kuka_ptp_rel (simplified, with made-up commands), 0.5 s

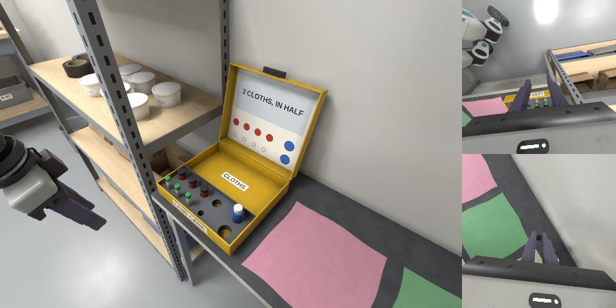R joints 108 125 -100 104 -87 79 -33, 267 -607 143, 37 8 -93, 22 -97 1, 14. L joints 78 80 -74 127 89 -80 7, 396 296 164, 20 -17 -97, 63 77 0, 43. Torso joints 374. Base. Head 3 41. Camera 154 4 551, 75 4 -66, 5 -100 0

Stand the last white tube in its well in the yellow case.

R: PTP_REL {A1 0.45, A2 -9.67, A3 -3.98, A4 10.83, A5 -1.89, A6 -3.48, A7 14.39}
R: GRIP(10.3)
L: PTP_REL {A1 -0.05, A2 0.01, A3 -0.04, A4 0.03, A5 -0.07, A6 0.07, A7 0.02}
